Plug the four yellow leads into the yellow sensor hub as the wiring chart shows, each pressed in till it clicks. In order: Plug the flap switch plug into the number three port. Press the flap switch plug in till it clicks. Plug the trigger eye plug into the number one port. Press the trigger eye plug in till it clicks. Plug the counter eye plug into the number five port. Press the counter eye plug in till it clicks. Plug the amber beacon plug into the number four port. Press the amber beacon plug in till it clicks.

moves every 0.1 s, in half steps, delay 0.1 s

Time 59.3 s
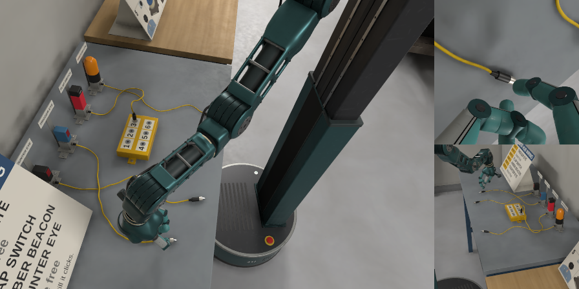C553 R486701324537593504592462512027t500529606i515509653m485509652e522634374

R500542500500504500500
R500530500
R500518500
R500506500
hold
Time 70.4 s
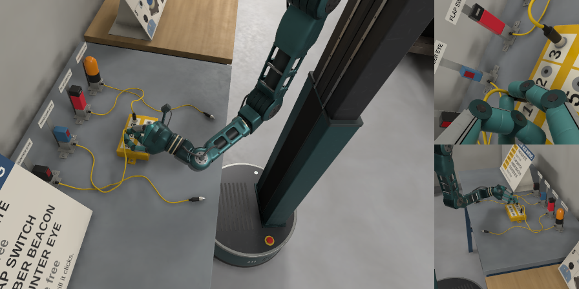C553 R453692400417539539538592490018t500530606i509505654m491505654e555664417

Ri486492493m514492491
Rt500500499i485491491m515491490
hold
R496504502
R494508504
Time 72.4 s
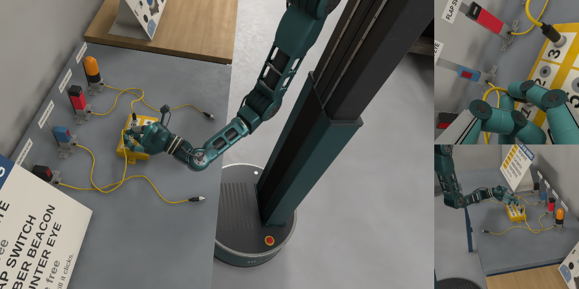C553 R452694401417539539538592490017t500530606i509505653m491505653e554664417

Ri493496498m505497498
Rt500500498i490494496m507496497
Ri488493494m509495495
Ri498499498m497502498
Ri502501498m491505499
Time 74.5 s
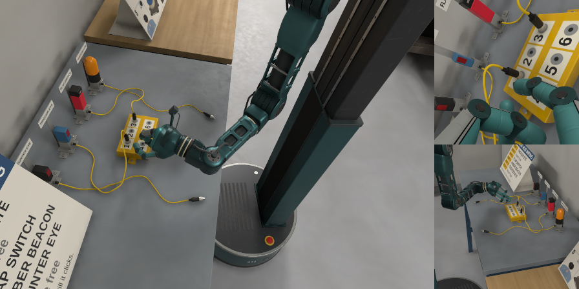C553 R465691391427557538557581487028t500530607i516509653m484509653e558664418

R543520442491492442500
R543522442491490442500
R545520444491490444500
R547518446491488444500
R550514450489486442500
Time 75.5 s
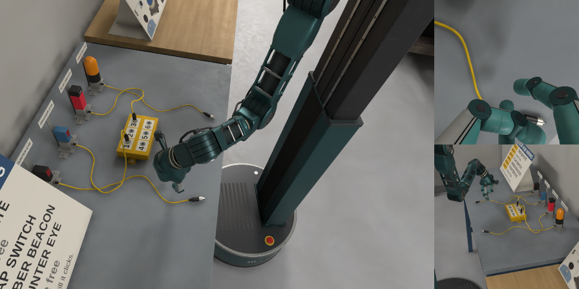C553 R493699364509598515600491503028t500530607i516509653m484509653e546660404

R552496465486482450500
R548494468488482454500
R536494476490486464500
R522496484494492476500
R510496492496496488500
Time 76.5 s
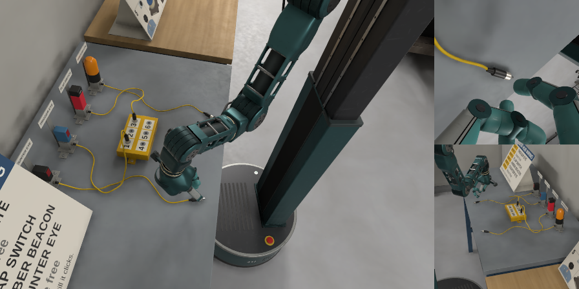C553 R505699356543590510588456519028t500530607i516509653m484509653e540657400

R500540500500506500500
R500546500500506500500
R500542500
R500534500
R500522500
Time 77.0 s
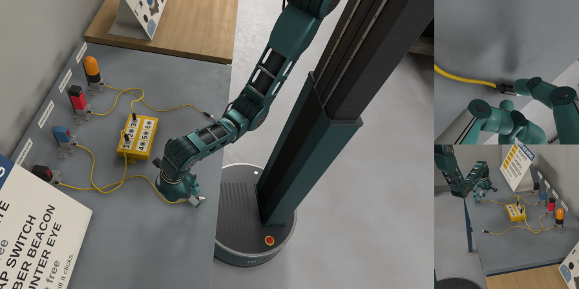C553 R505709356543590508588456516028t500530607i516509653m484509653e541658401

R500512500
Rm501499500
Ri499499500
Ri498499499m502499500
hold
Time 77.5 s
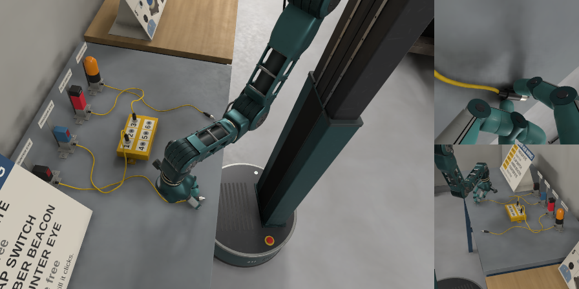C553 R505710356543590508589456516028t500530607i516509653m484509652e541658401

Ri490494500m509495500
Ri482490489m516491492
Ri482490489
Ri486492490m512493492
Ri489494493m512492493
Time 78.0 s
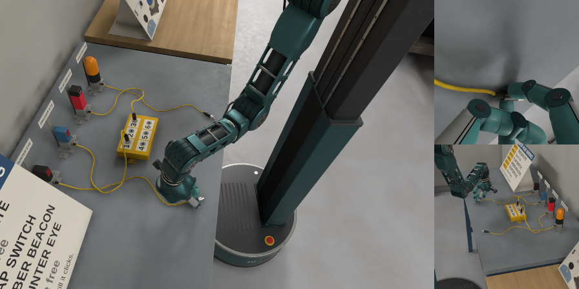C553 R505710356543590508588456516021t500530607i509505650m487508652e541658401

Ri490494494m512492494
Rm511492494
Rt500500498m511491494
Rm510491494
Rt500500499i491495494m510491494
Rt500500501i491495495m510491495
Rm509490494
Ri491496496m509490495
Rt500500501i491496496m508490495
R498500502i492496495m508490495
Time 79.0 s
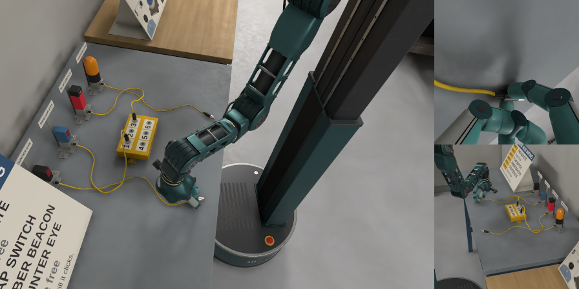C553 R505710356543590507588456516021t500530606i509505650m487508652e541658401

R498494502t500500499i492496496m508489495
R500494500t500499498i491496495m508489494
Ri491496495m508489494
Ri491496495m508489494
Ri491497495m508488494
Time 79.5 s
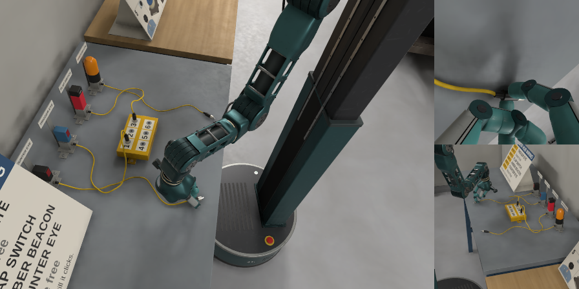C553 R505709356543590508589456516020t500529605i510506651m487508652e541658401

Rt500500501i490494495m510494498
Rt500501502i483490488m518490489
Rm518490488
hold
hold
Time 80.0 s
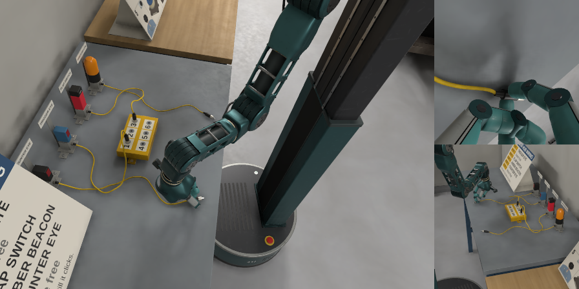C553 R505709356543590508589456516020t500530607i510506651m488507652e541658401

Rt500500499
Rt500499498
hold
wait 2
R498492502500502502500
R496484504500502504500
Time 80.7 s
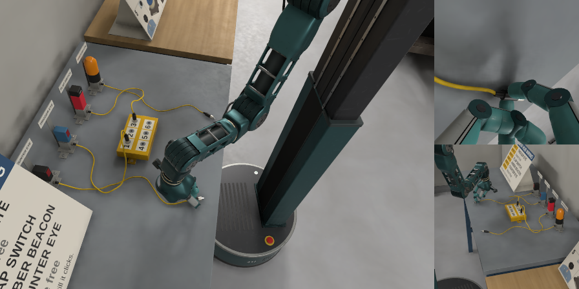C553 R505708356542590508589457515020t500529605i510505651m488507652e541658401

R490474510504508512500
R482468520508514522500
R470470534512520534500
R460476544516526544500
R455482552518528550500
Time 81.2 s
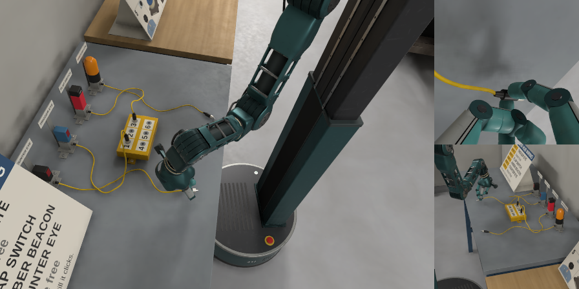C553 R498701363521597510598479499019t500529605i509505651m488507652e545660404

R453486556517526552500
R451490562517526552500
R451490564515524552500
R453486568515524554500
R455482570515524554500
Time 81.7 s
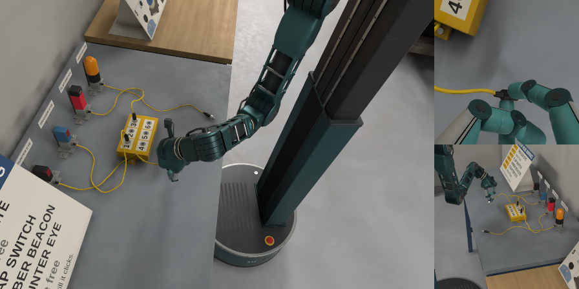C553 R484698379478594524593528476020t500529605i509505650m488507652e553663412

R457478570515522554500
R457476572515522556500
R459478574515520556500
R463480574515518556500
R465484574513516556500
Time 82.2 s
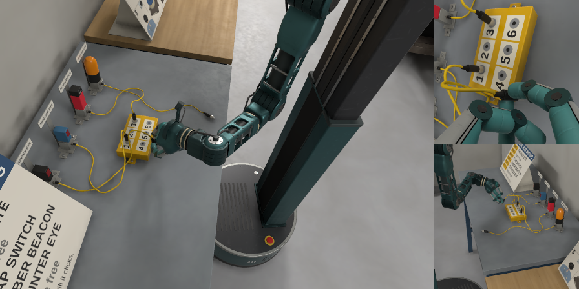C553 R472691399442569543562572467019t500529605i509505650m488507652e559664419

R469492568511512552500
R476504550510508542500
R484514532508504528500
R492516516504502516500
R498514506
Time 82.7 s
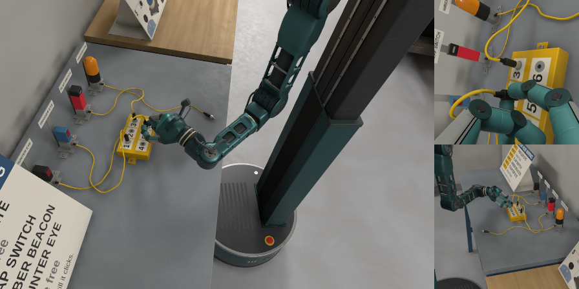C553 R466692411427544552533590470019t500529605i509505650m488507652e560664421

R500508500
hold
hold
hold
R500504500500500498500
R498508500
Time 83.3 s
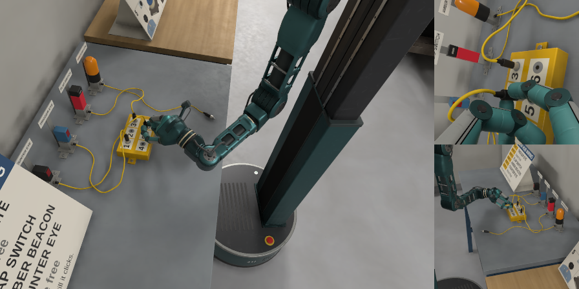C553 R466693411427544552533590470020t500529605i509505650m488507652e559664420

R498508498498500496500
R498508498
R498508500
R500510500
R500510500
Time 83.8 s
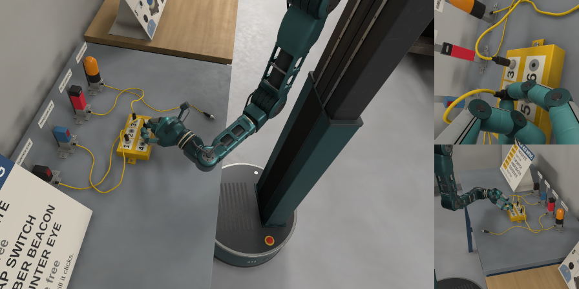C553 R466696411427546551534589469019t500529605i509505650m488507652e559664420

R500510500
R500512500500500498500
R500512500
R500514502
R500514502
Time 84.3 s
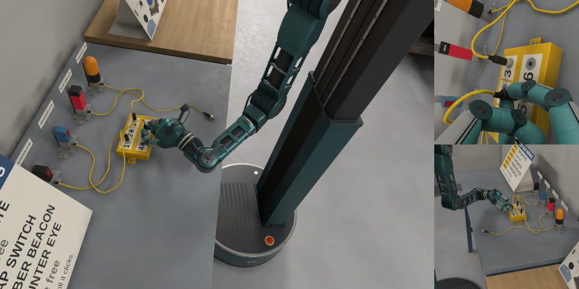C553 R466697411427545552534589470019t500529605i509505650m488507651e558664419

hold
R498512502
R498512502
hold
Rt500501502i501500498m499500498
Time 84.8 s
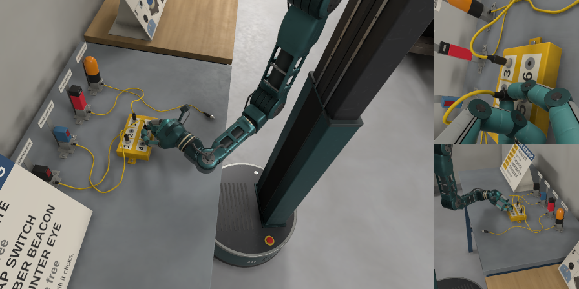C553 R466697411427545552534589470019t500529605i509505650m488507651e558664419

Ri509505499m491505499
Ri509505499m491505499
Rt500500499i509505499m491505498
Rt500499498i509505501m495503501
Ri504503503m499501502
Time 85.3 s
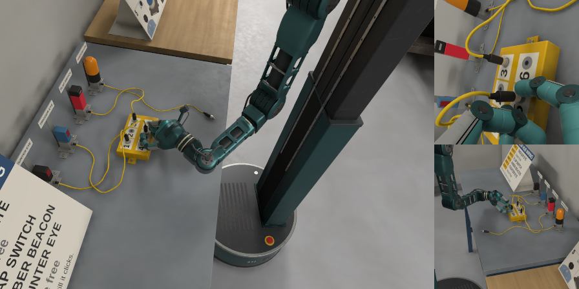C553 R466699411428546551535589469035t500529605i519511648m478513649e558664419

Rm501499503
Ri499499502
Rt500501501i499499501m502499501
Rt500501502
hold
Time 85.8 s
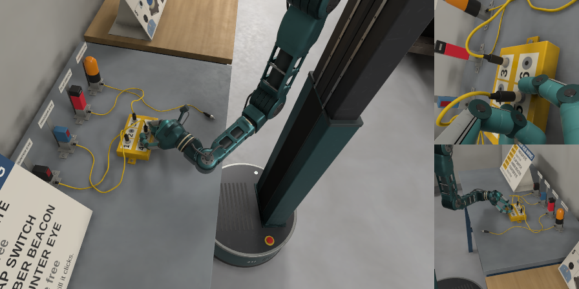C553 R466699411428546551535589469035t500530606i521512652m479512652e558664419

hold
R500488498
R500474498
R500468498
R500472498
R500482498
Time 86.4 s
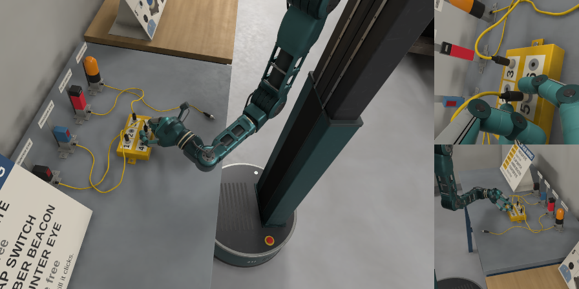C553 R466694411428546551535589469035t500530606i521512652m479512652e559664420

hold
hold
hold
Ri491495501m509495501
hold
Ri491495501m509495501
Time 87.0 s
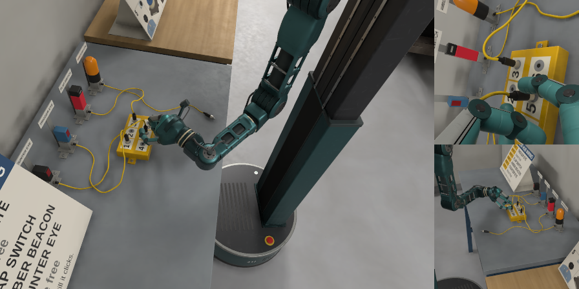C553 R466692411428546551535589469034t500530606i520511652m481511653e559664420

Ri492495499m508495499
hold
hold
Ri494496498m506496498
Ri491495497m509495496
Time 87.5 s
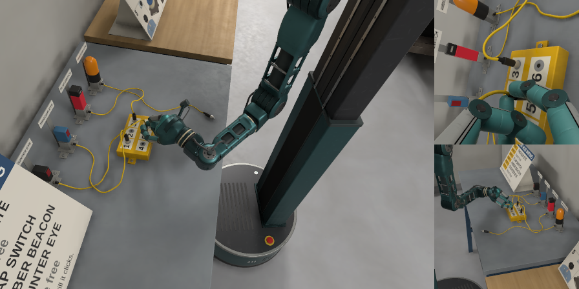C553 R466692410428546551535589469019t500530607i510506653m490506654e559664420

Rt500500499i489494496m511494495
Rt500499498i487493494m513493493
Ri486492492m514492491
Ri485491491m515491490
hold
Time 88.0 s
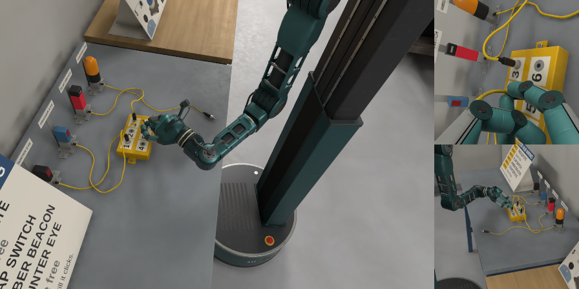C553 R466692410428546551535589469016t500529605i509505654m491505654e559664420

R498502502
R496508504
R496512502
R498518502t500501502i498499497m503498498
R498522502i498499496m504498497
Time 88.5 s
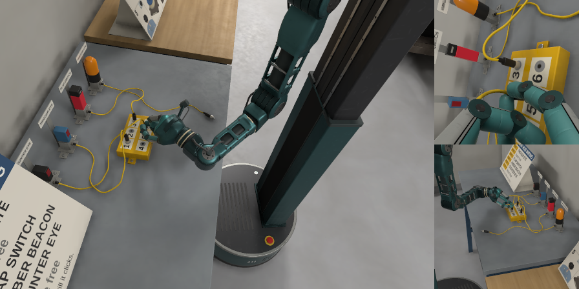C553 R465693411427545552534589470016t500529605i508505653m491505653e559664420

R498526502t500500499m506496496
R498526502i497498496m509495495
R498524502i495497498m511494495
Ri494496500m512493495
R498522500
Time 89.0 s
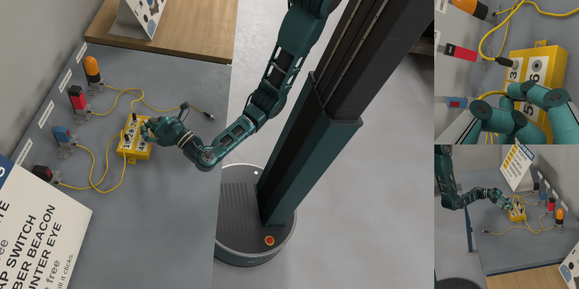C553 R465694411427544552533590470016t500529604i508505651m491505653e558664419

R498516500
R496508502
R494500502
R496494502
Rt500501502i498499498m503499498
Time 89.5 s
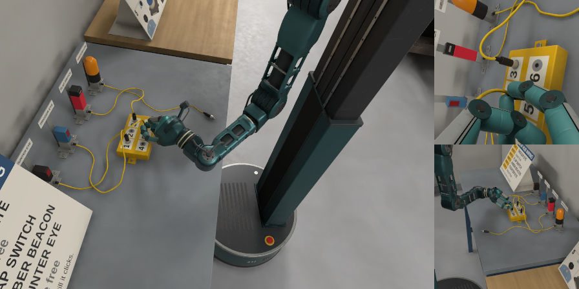C553 R465693411428546552535589470017t500529604i509505654m491505654e559664420

R498496502t500501500i496498496m504498497
Rt500500499i494496494m505497495
Rt500499499i491495494m508496494
Ri489494494m510494493
Rt500500501i488493494m512493493
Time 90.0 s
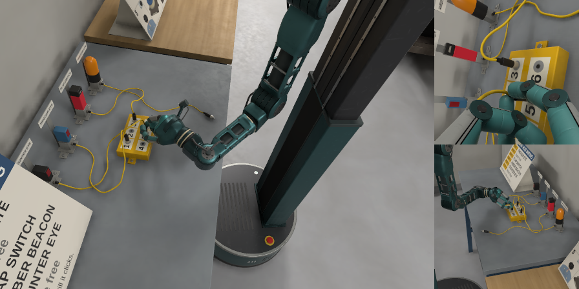C553 R465693411428546551535589469017t500529604i509505652m491505652e559664420

hold
R500496498
hold
hold
hold
hold
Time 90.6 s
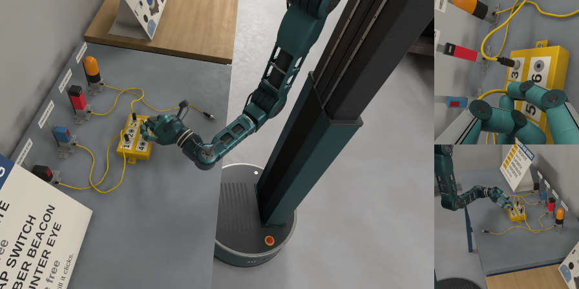C553 R465693411428546551535589469017t500529605i509505653m491505652e559664420

Rt500500499i508505500m491505499
Ri509505499
Ri509505499m491505499
Rt500500501i505503500m494504501
Ri500500501m499500502
Rt500500502m501499501
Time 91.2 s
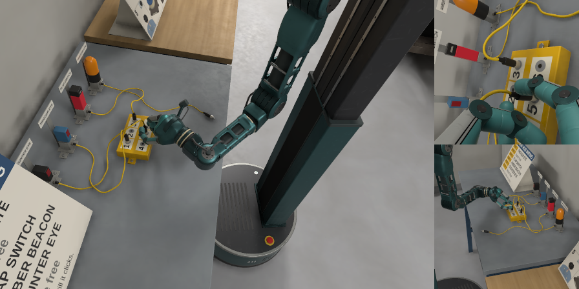C553 R465692411428546551535589469030t500529604i517510652m483510651e559664420

hold
Rm502499500
hold
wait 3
R500502502
hold
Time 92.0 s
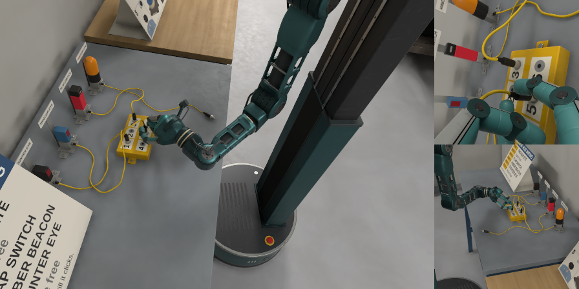C553 R465693411428546551535589469027t500529606i516509653m484509652e559664420

hold
hold
R506496496
R514492490
R524488486498500498500
R532484486496502494500
